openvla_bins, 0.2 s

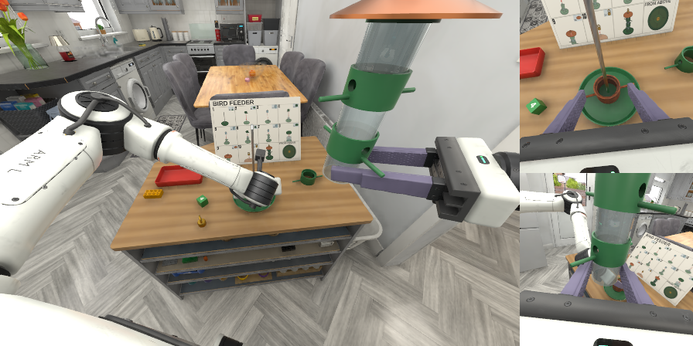R 145 -17 301, -83 -14 54, 51 -57 64, 55. L -20 51 622, -8 7 99, 99 -8 9, 86. Head 16 42. Camera 1263, 0 -74 -67

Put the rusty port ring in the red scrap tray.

128 128 128 128 128 128 88 129 127 128 128 129 129 177 128 128
